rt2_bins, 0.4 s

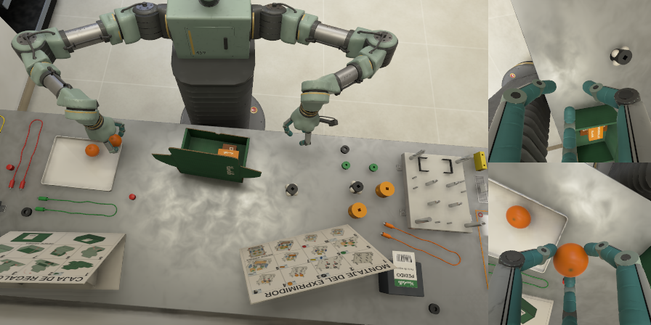R 424 -355 134, 1 0 -100, 20 98 0, 46, tips 0 -29 146, 27 16 146, -28 16 146. L 416 310 160, 14 -1 -99, 96 26 13, 44, tips 0 30 147, 26 -15 147, -26 -15 147. Base. Camera 830 87 1149, -30 2 -95, 1 100 2

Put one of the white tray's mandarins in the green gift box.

0 96 193 128 128 127 86 200 128 128 128 128 128 128 128 128 128 128 128 128 128 128 128 176 128 128 128 128 128 128 128 128 128 128 128 128
